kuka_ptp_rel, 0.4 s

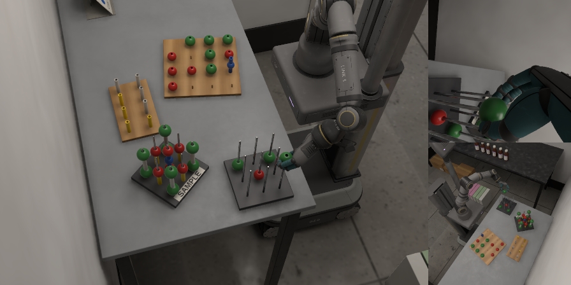R joints -62 24 16 97 -62 66 60, 307 389 190, 33 -47 -82, 82 57 0, 31, tips 13 17 104, 18 61 105, 4 61 105. Torso joints 575. Base. Camera 718 1083 1484, -15 -52 -84, -96 27 1

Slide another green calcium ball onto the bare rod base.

PTP_REL {A1 -0.66, A2 2.81, A3 -0.82, A4 1.98, A5 -2.48, A6 -2.26, A7 4.63}
GRIP(16.4)
SET_thumb({thumb_x 1.1, thumb_y 0.5, thumb_z -0.2})
